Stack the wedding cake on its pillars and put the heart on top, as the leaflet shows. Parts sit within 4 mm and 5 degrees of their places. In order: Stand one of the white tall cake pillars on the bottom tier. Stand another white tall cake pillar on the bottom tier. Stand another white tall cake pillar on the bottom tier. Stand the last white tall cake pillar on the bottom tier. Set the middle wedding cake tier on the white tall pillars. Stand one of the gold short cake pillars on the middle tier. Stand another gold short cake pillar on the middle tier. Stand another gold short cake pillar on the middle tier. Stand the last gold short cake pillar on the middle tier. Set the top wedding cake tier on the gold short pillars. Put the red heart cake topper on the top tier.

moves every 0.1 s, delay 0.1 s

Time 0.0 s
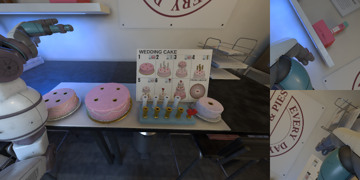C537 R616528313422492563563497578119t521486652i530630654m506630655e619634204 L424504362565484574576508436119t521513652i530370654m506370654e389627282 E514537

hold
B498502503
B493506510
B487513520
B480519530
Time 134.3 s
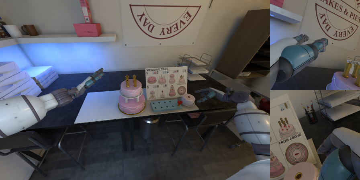C537 R638627398429564529538500593083t521487651i522627654m508554595e638627252 L444594385581548533508546412058t588391607i546319614m508307622e346564247 E482537

Ri507502500m498560554
Rm498572538
Rm500554514
Rm500525501
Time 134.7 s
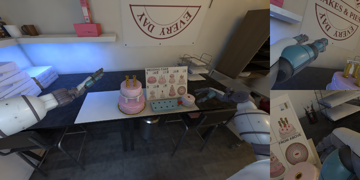C537 R638627398429564529538500593119t521487651i530630653m506622655e638627252 L444594385581548533508546412058t588391607i546319614m508307622e346564247 E482537

hold
Rm500503500
Rm500501500
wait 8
R493506502
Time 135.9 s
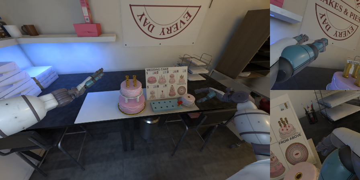C537 R638627398429564529538500593119t521487651i530630653m506630654e638627252 L444594385581548533508546412058t588391607i546319614m508307622e346564247 E482537

R486513504
R481518506
R480518507
R480518507
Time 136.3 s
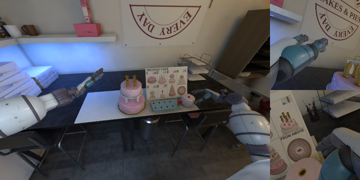C537 R632633400429564529538500593119t521487651i530630653m506630654e636630252 L444594385581548533508546412058t588391607i546319614m508307622e346564247 E482537

R481516506
R485514505
R489511504
R494506502
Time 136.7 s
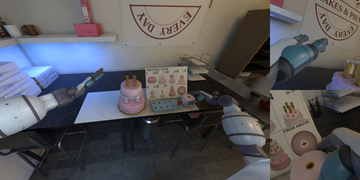C537 R625640402429564529538500593119t521487651i530630653m506630654e632633253 L444594385581548533508546412058t588391607i546319614m508307622e346563247 E482537

hold
hold
Rt500508502i500495501m500498500
Rt500512502i500492501m500495500
Ri500493501m500495500
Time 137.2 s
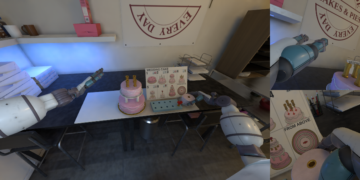C537 R624641403429564529538500593113t521493653i530625654m506628654e631634253 L444594385581548533508546412058t588391607i546319614m508307622e346564247 E482537

Ri500495500m500495500
Rt500499500i500495500m500495500
Ri500501500m500495500
Ri500502500m500495500
Rt500501500i500499500m500499500
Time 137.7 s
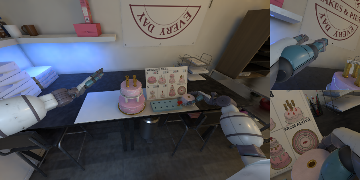C537 R624640403429564529538500593105t521496653i530621655m506622654e631634253 L444594385581548533508546412058t588391607i546319614m508307622e346564247 E482537

Rt500505501i500495501
Rt500508501i500493501m500499500
Rt500508501i500494501
Rt500508501i500494501
Rt500509501i500493501m500498501
hold
Rm500498500
R500499500
R500490500
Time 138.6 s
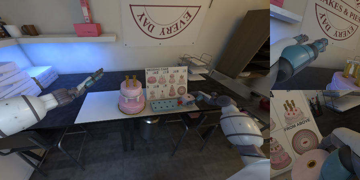C537 R624640402429564529538500593097t521500654i530617655m506618655e631634253 L444594385581548533508546412058t588391607i546319614m508307622e346564247 E482537

R500480500
R500472500t502508501i500494500m500498500
R500468500
R501462500
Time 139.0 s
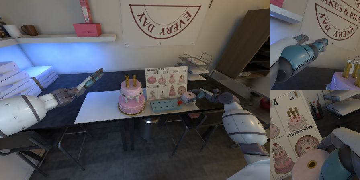C537 R623632402429564529538500592095t520501654i529615655m506617654e633632253 L444594385581548533508546412058t588391607i546319614m508307622e346563247 E482537

R501455500t503508500i500494500
R501452500
R500450500m500497500
R500450500t502509501i500493501m500496500
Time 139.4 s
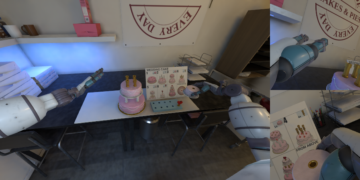C537 R624611402429564529538500592093t521502653i529615655m506617655e640624257 L444594385581548533508546412058t588391607i546319614m508307622e346564247 E482537

R500449500
R501449500t502510501i500492501
R501450500
R500450500
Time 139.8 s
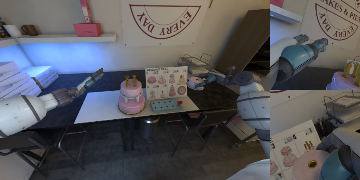C537 R624590402429564529538500593091t521503654i529613655m506615655e646615263 L444594385581548533508546412058t588391607i546319614m508307622e346564247 E482537

R499450500
R491453499
R481458499
R467471498
